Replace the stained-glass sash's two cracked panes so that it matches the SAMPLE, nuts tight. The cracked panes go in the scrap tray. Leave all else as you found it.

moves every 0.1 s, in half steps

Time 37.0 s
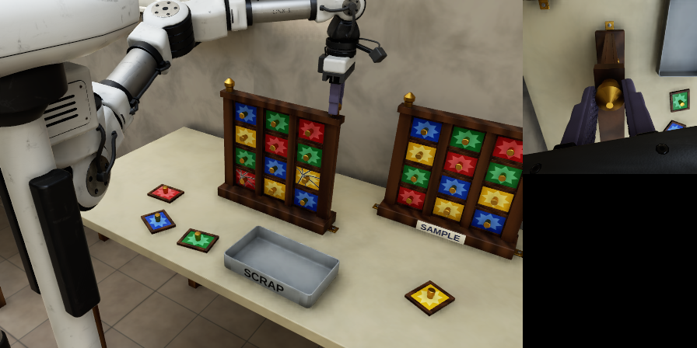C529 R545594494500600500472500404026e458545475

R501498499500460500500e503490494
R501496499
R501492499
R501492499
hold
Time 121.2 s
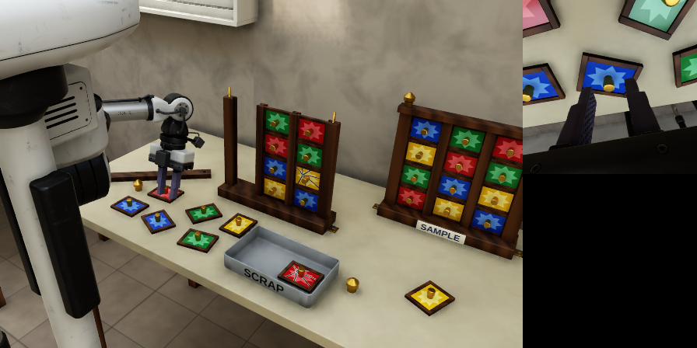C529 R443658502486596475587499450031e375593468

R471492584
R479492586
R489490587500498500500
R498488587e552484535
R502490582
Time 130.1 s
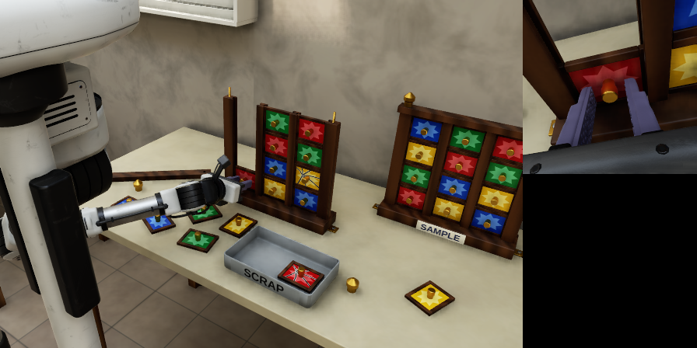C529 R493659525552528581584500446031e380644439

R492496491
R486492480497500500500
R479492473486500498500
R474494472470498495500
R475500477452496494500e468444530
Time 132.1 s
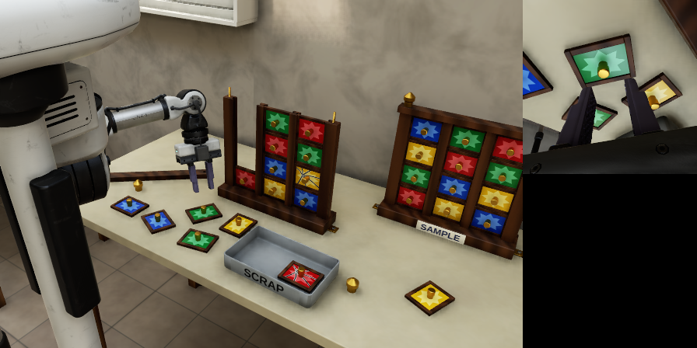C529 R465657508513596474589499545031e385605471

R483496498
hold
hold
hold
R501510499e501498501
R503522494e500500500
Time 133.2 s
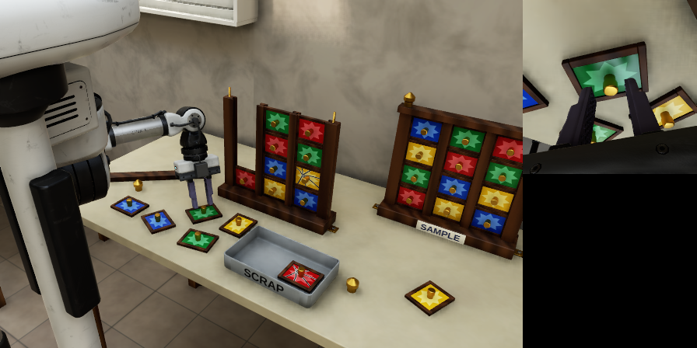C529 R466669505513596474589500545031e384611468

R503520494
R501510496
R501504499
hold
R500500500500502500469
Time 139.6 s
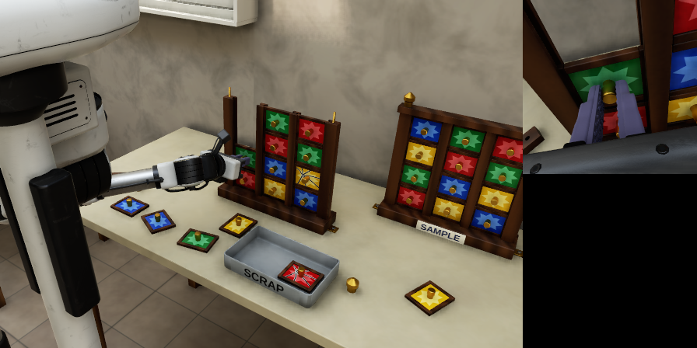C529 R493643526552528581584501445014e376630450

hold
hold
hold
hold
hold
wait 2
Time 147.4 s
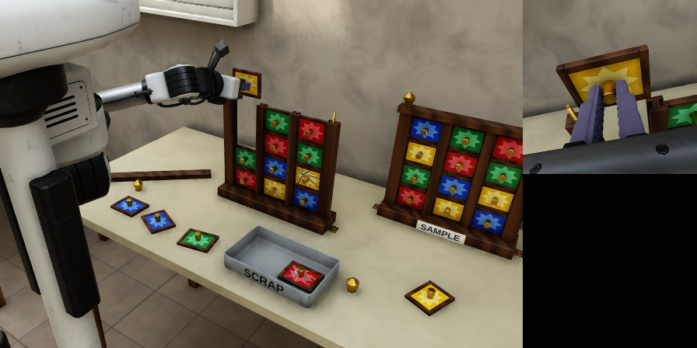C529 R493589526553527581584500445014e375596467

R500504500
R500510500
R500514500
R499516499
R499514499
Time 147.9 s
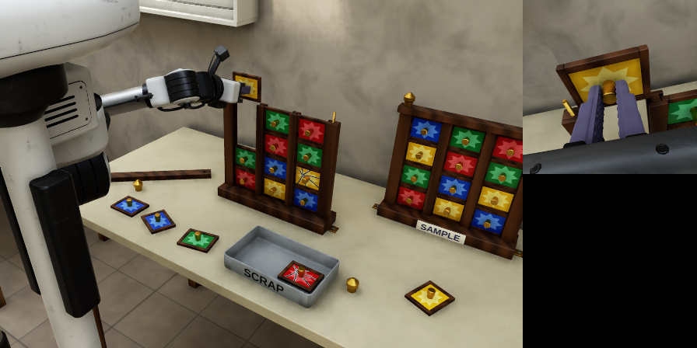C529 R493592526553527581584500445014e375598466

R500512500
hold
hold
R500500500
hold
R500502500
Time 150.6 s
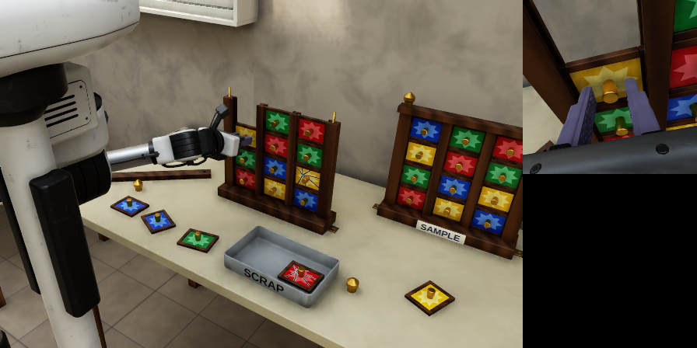C529 R492626526553528580584500445031e374621455

R462498471496500504500
R446506468488500508500
R431524478473500518500
R422540492459500528500e449380500
R418544499449500533500e464364508
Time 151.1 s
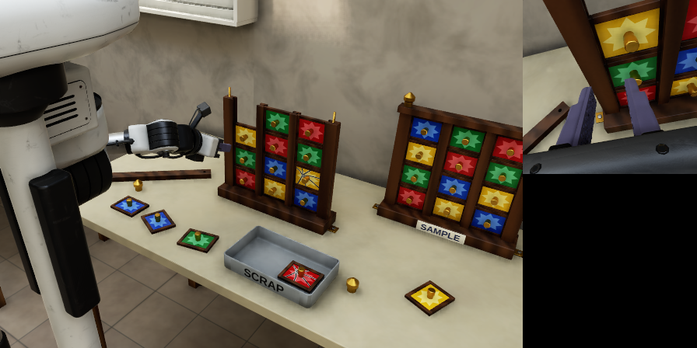C529 R476630519548549573584500445031e362605451

R416544497447500535500
R416542495447500535500
R417544493447500533500
R417542493447500533500
R416538492447500535500
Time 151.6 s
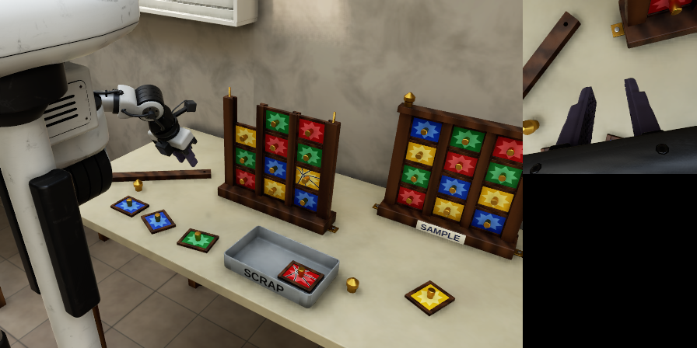C529 R453642518525589538584500445031e360574453

R417536490447500535500
R417534490447500533500
R415534491447498533500
R415532491449500533500
R416532492458500529500
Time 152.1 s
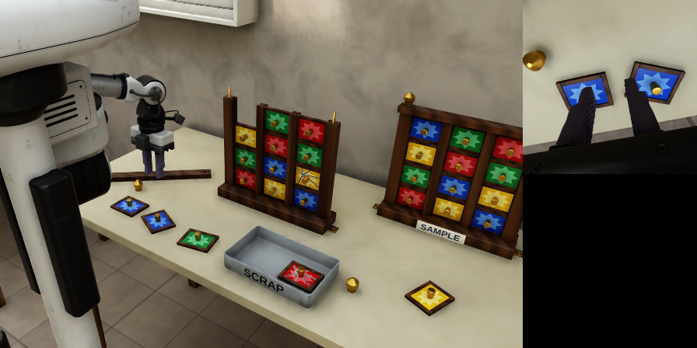C529 R430651516494599491584500445031e369569462

R420530496467500522500
R439522499481500512500e506506505
R462514501
R482508502
R494504500
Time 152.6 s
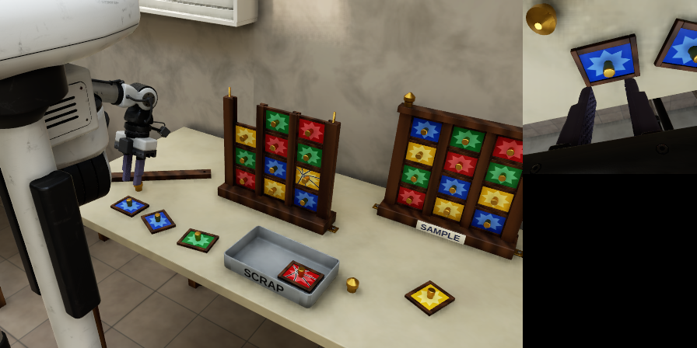C529 R416656516484596475584500445031e371572464

hold
hold
R499508499
R496520496
R492538491
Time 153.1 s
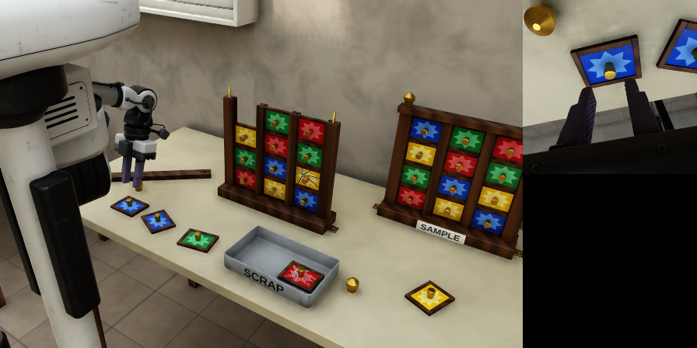C529 R415659515484596475584500445031e370573464

R492548488500498500500
R492548488e497522500
R494538489e497512497
R495528493
R497520495
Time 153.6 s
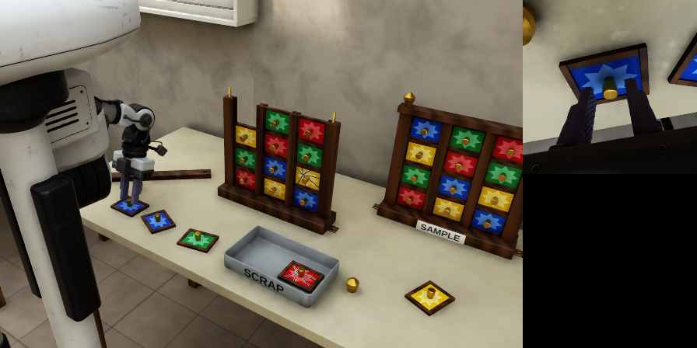C529 R413670512484596475584500446031e369578463

hold
R499504499
hold
R500500500500500500469
hold
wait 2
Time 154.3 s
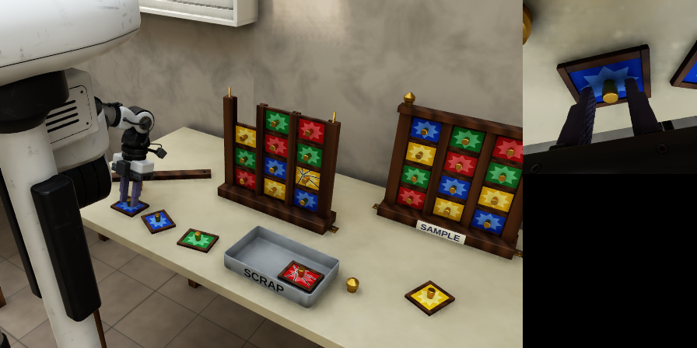C529 R413671512484596475584500446031e369579463

hold
hold
hold
hold
hold
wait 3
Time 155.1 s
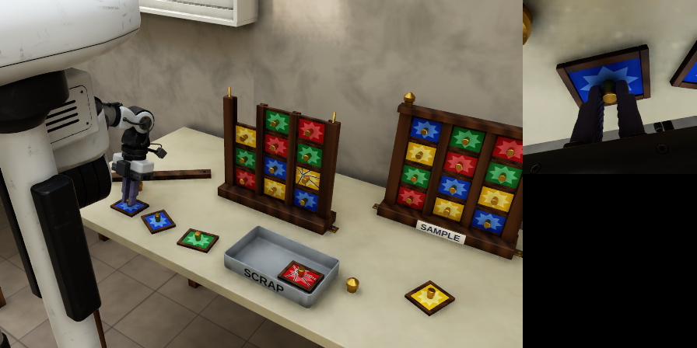C529 R413671512484596475584500446014e369579463

R500486500
R503470500
R513446501503500497500
R526428501508500494500e492460488
R553418504523500486500e482450473
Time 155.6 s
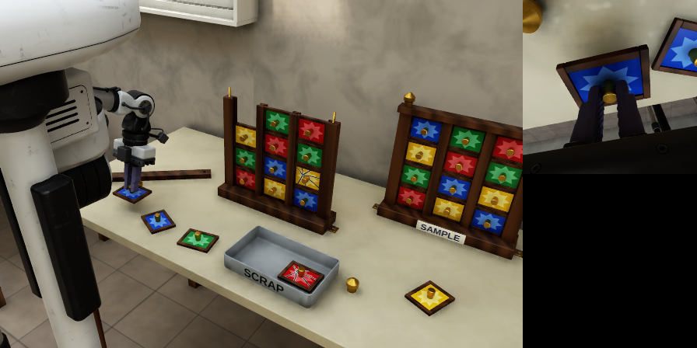C529 R418658512488597481584500446014e368573461

R577418507538500475500e472456462
R591416509546500469500
R594414509549500466500
R595414510552500466500
R594412512552500466500e477490466
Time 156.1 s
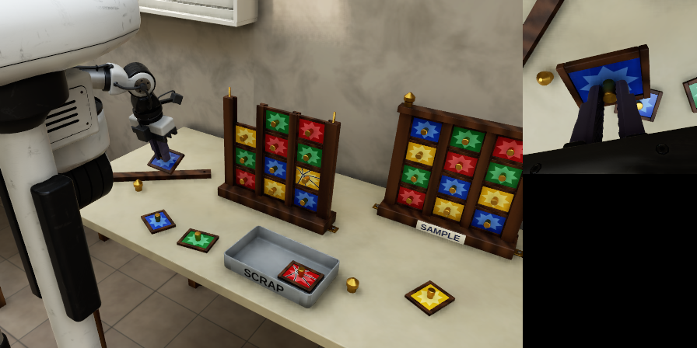C529 R443634515516595526584500446014e360565450

R593410511552500466500
R594406509553500465500
R594406509553500465500
R592404508552500466500
R591404506552500466500
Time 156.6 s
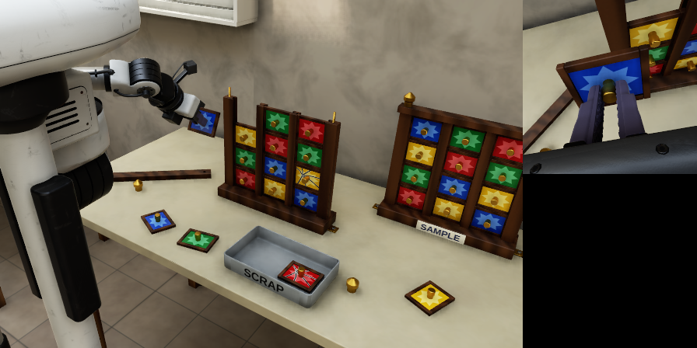C529 R468608517542563566584500446014e358569448

R588404507552500466500
R584410505545500471500
R576424509534500477500
R564450525522500485500
R552478538511500494500e546522547
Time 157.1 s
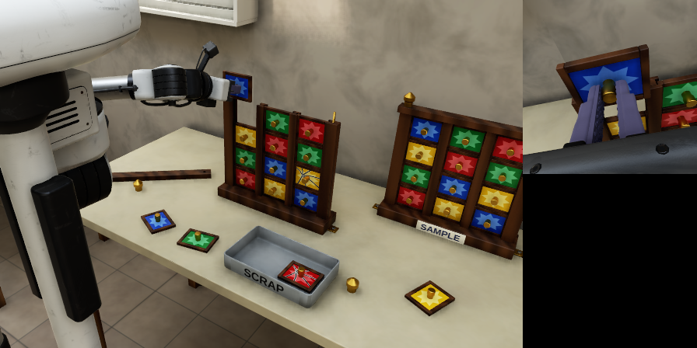C529 R487589519552530580584499446014e367581461

R536496538504500498500
R523504528
R511504515
hold
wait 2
R497504500
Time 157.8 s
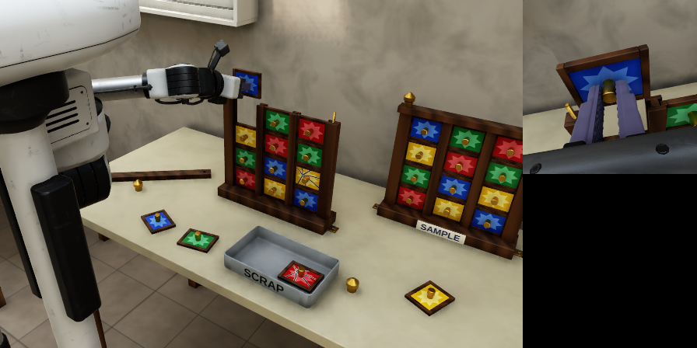C529 R493589526552528581584499446014e373583467

R497510500
R500514500
R500516500
R500514500
R500512500
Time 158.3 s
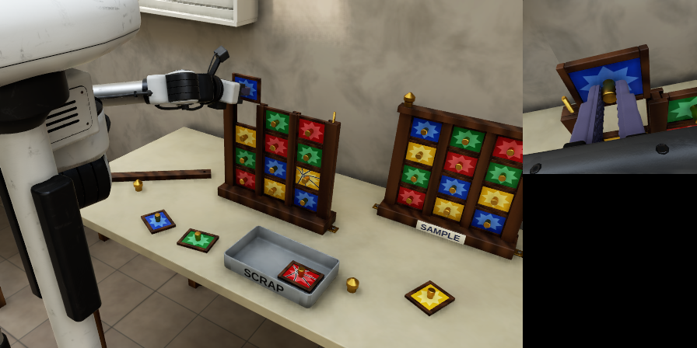C529 R492593526552528581584499446014e373586466

hold
R500502500
hold
hold
R500510500
R500526500
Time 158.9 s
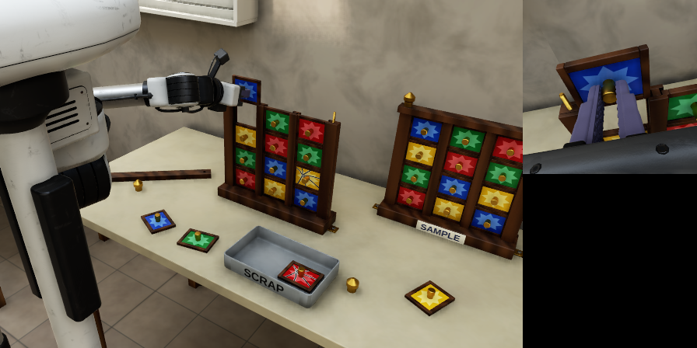C529 R492594526552528581584499446014e373587466

R500544500
R500556500
R500550500499500501500
R500538500
R499528499
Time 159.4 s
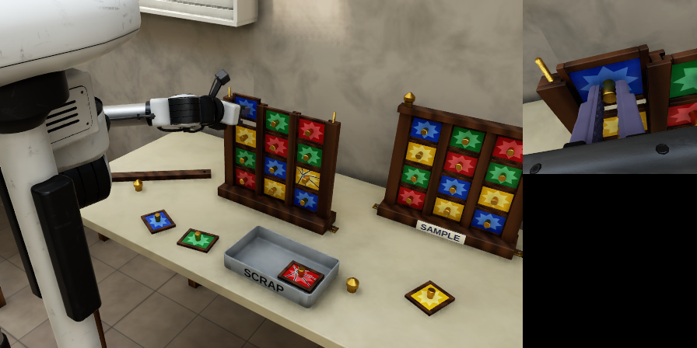C529 R493607526552529580584500446014e373596465

R499520499500500500517
R500510500
hold
hold
hold
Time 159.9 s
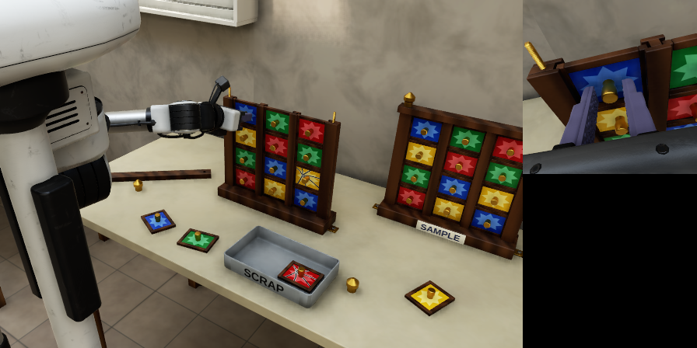C529 R492610526552529580584500446032e373598465

hold
hold
hold
R494496492
R489492479
R490488464
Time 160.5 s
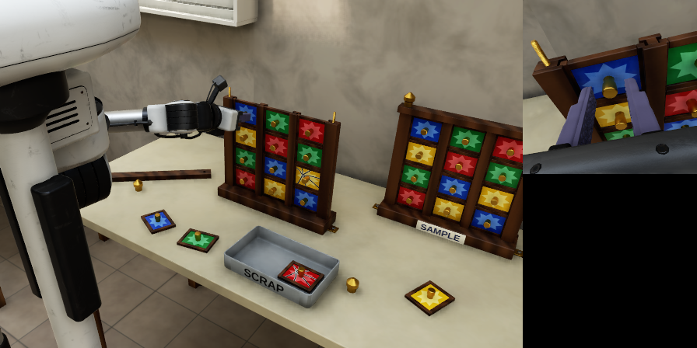C529 R491608523552529580584500446031e371597464

R500486452
R525488448
R552488445
R575488441
R587488436
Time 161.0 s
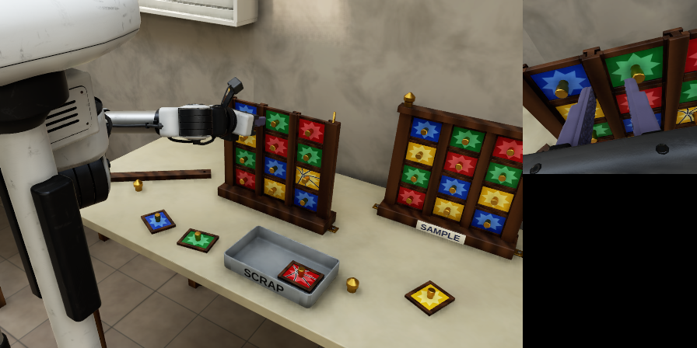C529 R503605507552529580584500446031e381596471

R591488431
R588488434
R578490443e614504541
R564492453501500499500
R543494466
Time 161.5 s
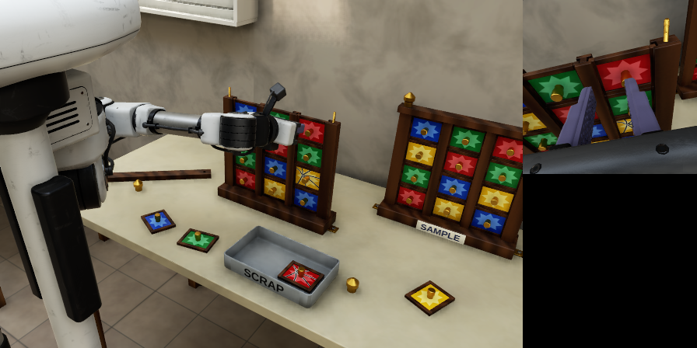C529 R524602492552528580584500446031e411597484

R526496480
R512498489
hold
hold
hold
R503506505e500492497
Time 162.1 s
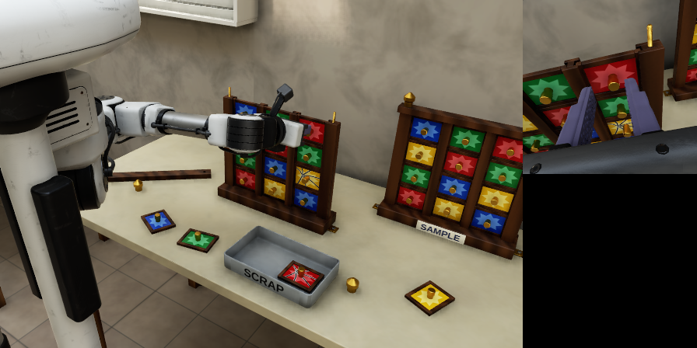C529 R526602490552528581584500446031e417596485

R508514512e500494497
R515526522e499506499
R521532530e504516498
R522524533
R518516527
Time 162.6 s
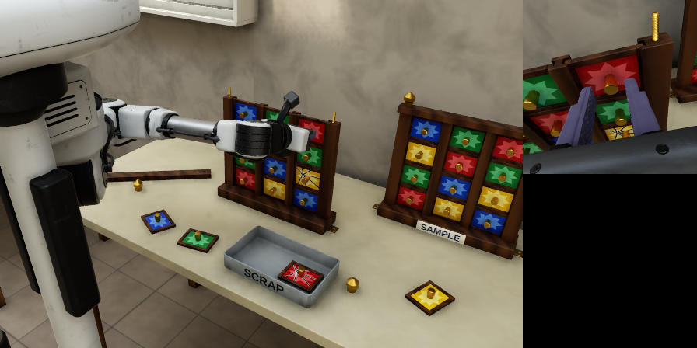C529 R530608496552528581584500446031e417598485

R514510520
R509506516
hold
hold
R500500500500500503469
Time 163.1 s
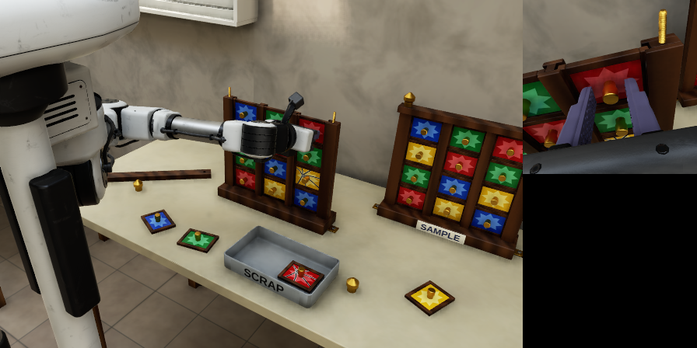C529 R533609499552528580584500446031e418598485

hold
R500500500500500500500
hold
hold
hold
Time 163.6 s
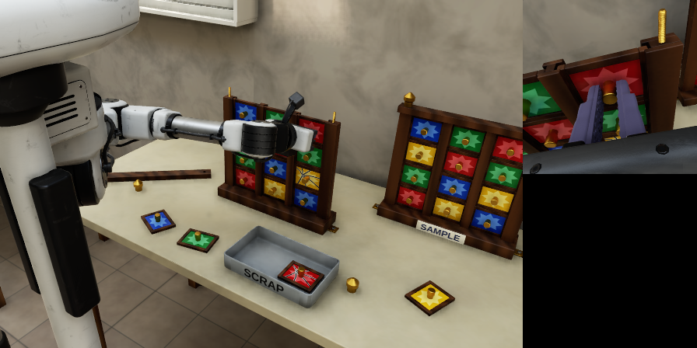C529 R533609499552529580584500446015e418598485

hold
hold
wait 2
R500490500
R500478500
R500460500
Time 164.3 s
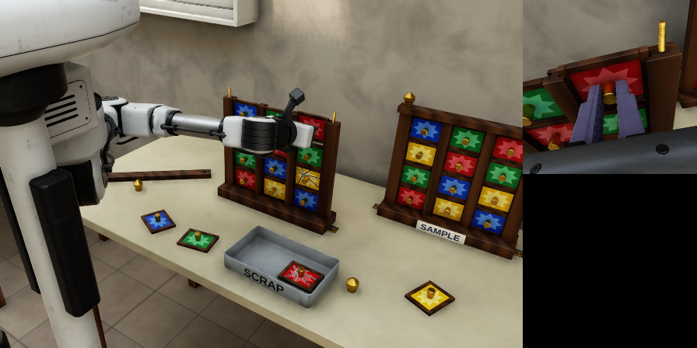C529 R533606499552529580584500446014e418597485

R500444500
R500434500
R500434500
R500448500
R501468501
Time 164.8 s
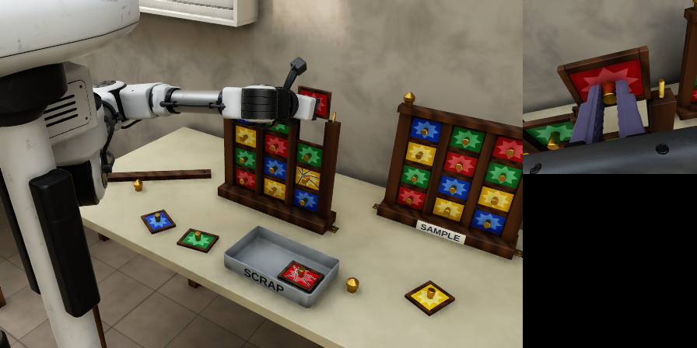C529 R533591500552529580584500446014e420588486

R503486500
hold
hold
hold
R491498489501500501500
R483500474
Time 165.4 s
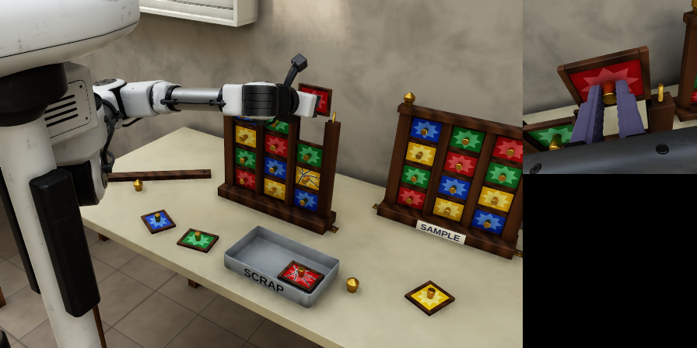C529 R533590499552529581584500446014e420587486

R482508457497500503500
R490522448495500509500
R510548450486500522500
R530574454476500535500
R542590457469502547500
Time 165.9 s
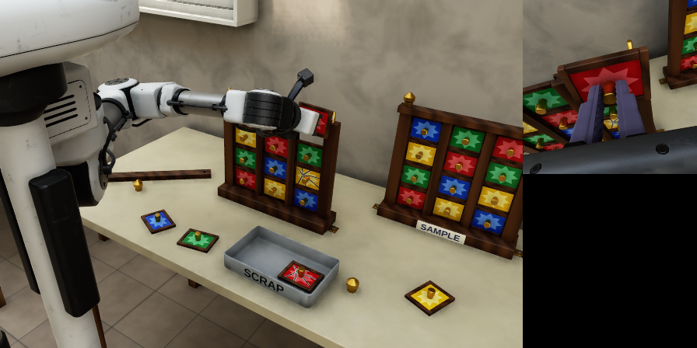C529 R533600486546545577583508445014e429587487

R543596455463506553500
R542596457459508552500e582488493
R540594458457510550500e581488487
R540594458456512549500e578492484
R540596458454514548500e575496482
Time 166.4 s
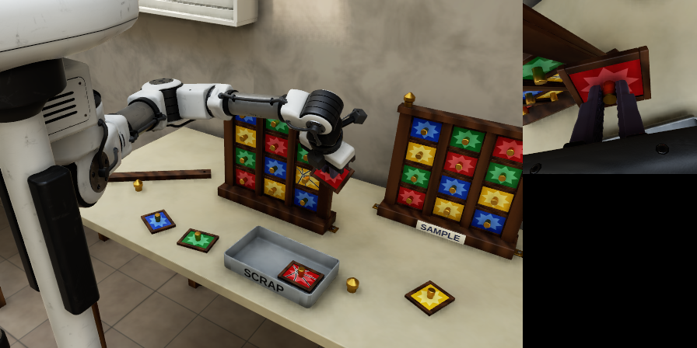C529 R544626474518585549570524432014e452586484

R540592461453516544500e575516476
R540590461450516541500e579534469
R541590464448518540500e581546460
R541590467450518535500e584550452
R534590471455514529500e576548448
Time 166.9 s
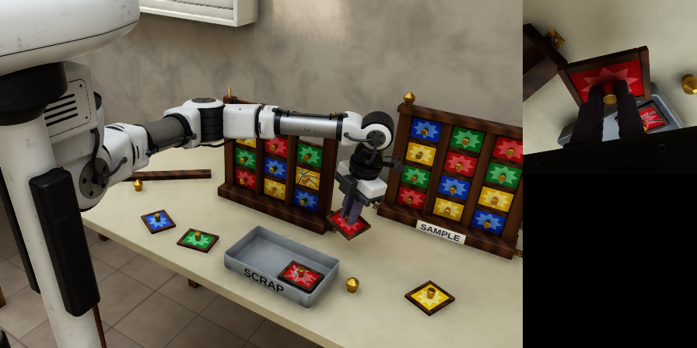C529 R555651464485599504549511414014e475594474

R527588479464510522500e565542448
R516572491481506512500
R507554498
R500538500
R500526500501500499517
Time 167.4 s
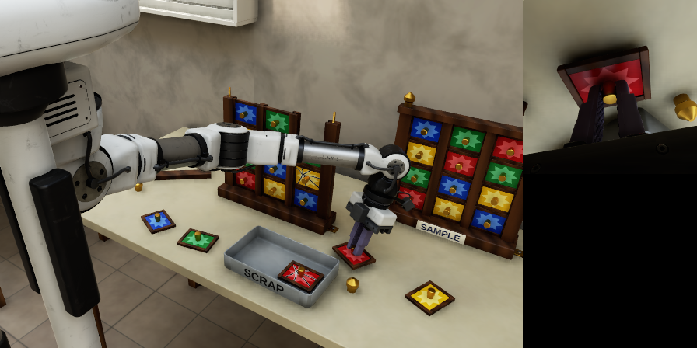C529 R559669461474596488544501410014e485603465

hold
R500504500
hold
hold
hold
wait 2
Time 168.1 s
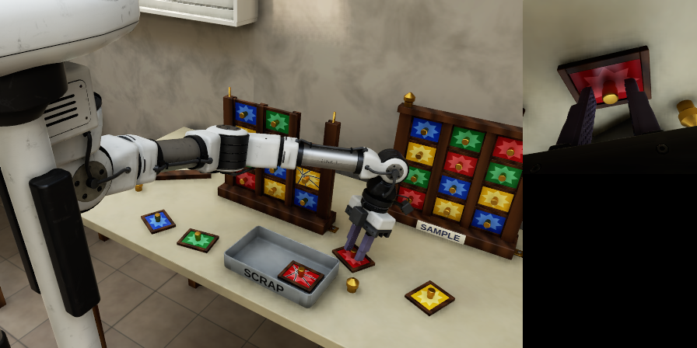C529 R559671461474596488544501410031e485604465

R503486503
R506472505
R501454511507498495500
R490442520516494491500
R476442530531490480500e439468550
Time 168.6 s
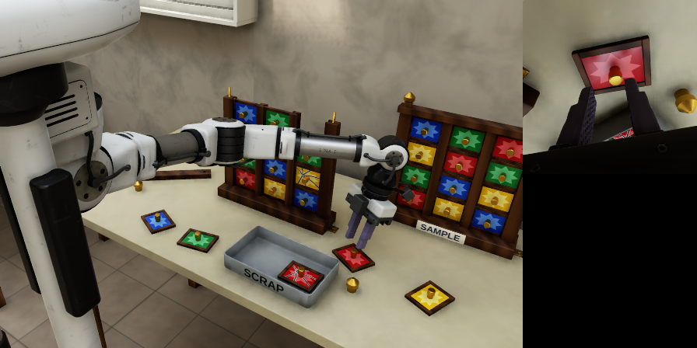C529 R559664463476597492545503411031e482600468

R466454534542486471500e420468557
R462458536548484465500
R464458535547484462500
R463456532546484461500
R462456533545486459500
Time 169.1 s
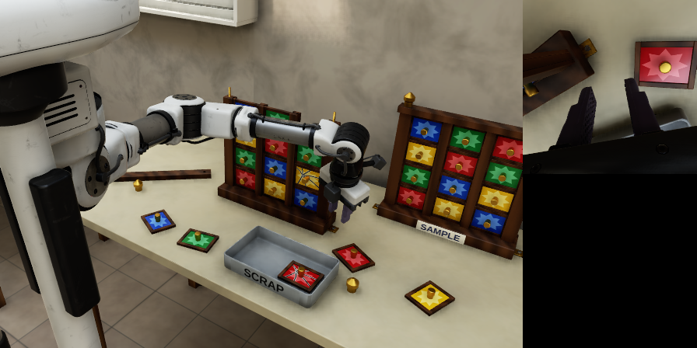C529 R550651472505595531561521424031e459593481

R463454532542486457500
R463452532540488455500
R462450533540490455500
R462450530540490453500
R462450530537492450500
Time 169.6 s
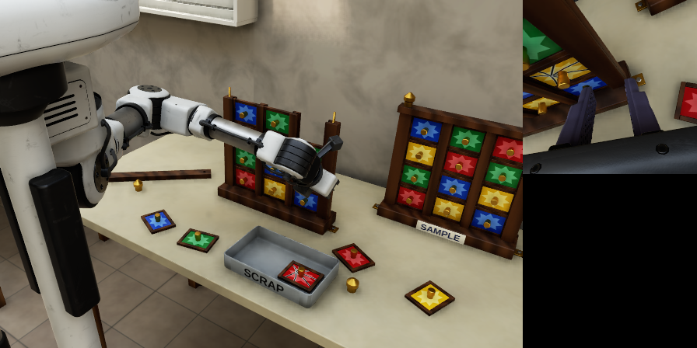C529 R539636482537563568579517442031e439591486

R461448529534494450500
R456444528529498456500
R455446527524500465500
R464460522515500481500
R477476514
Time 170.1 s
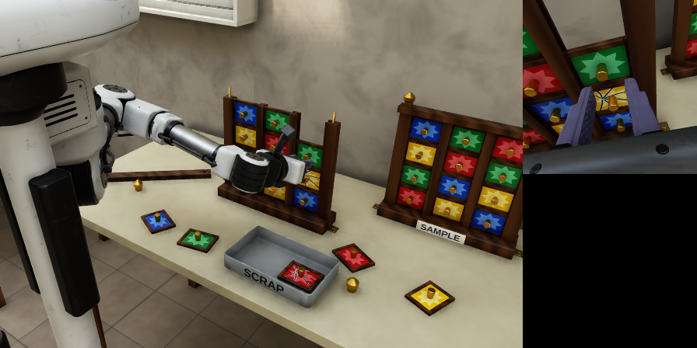C529 R528623488552530580584500445031e420590486

R488488508
R497496503500498500500
hold
hold
R506508511
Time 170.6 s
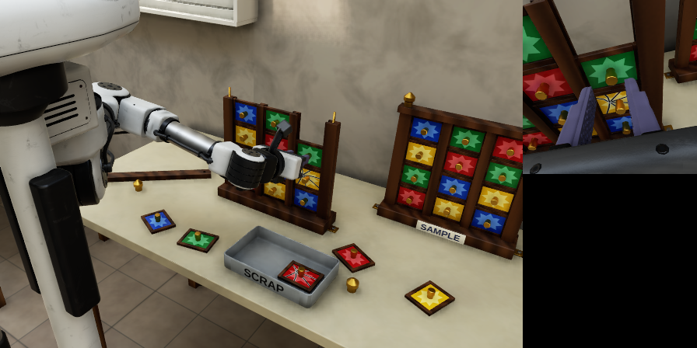C529 R526621490552529581584500446031e418589486

R514516523
R523520534
R528520538
R522516533
R514510523
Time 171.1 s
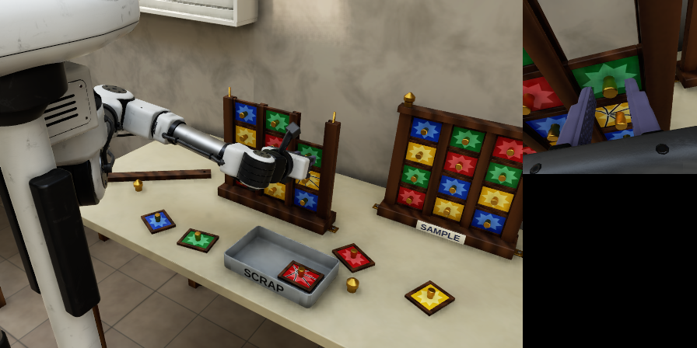C529 R532626498552529581584500446031e420591486

R508504512
hold
hold
R500498500500500500469
hold
